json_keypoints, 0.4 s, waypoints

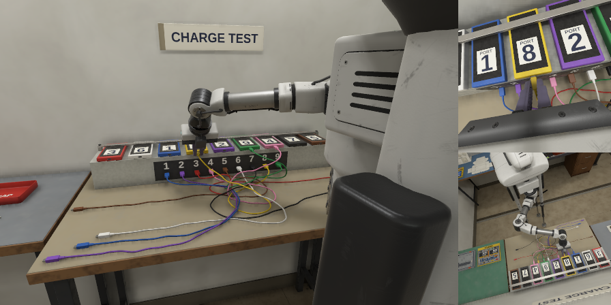R 866 49 118, 57 -9 -82, -16 -99 0, 11. Base. Camera 54 271 410, 87 -36 -33, -38 -92 0
{"arm": {"points": [797.7, 59.4, 216.7, 868.2, 64.2, 118.5, 863.4, 33.6, 118.4]}, "base": [0.0, 0.0, 0.000]}

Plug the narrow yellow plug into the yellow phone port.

{"arm": {"points": [801.1, 58.4, 215.8, 871.8, 57.6, 118.4, 868.7, 37.8, 118.4]}, "base": [-0.1, 0.0, 0.000]}
